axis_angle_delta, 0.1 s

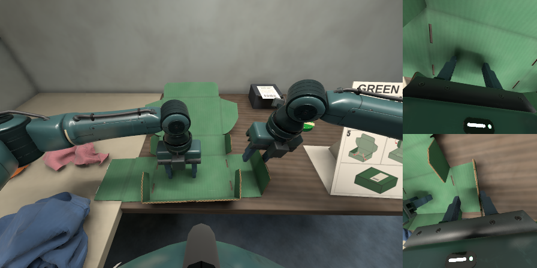R 418 -150 79, 18 19 -97, 7 -98 -18, 46. L 410 57 15, 0 0 -100, 4 -100 0, 59. Base. Head 0 42. Camera 111 0 442, 75 0 -67, 0 -100 0

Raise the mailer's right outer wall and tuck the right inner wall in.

right position: 0.3 -1.6 -1.4; rotation: -0.84 0.53 -0.11 4.7
left position: 0.1 -0.2 -1.3; rotation: -0.92 0.15 -0.36 0.4; gripper: 5.9
base: 0.0 0.0 0.0
head: 0.1 -0.1
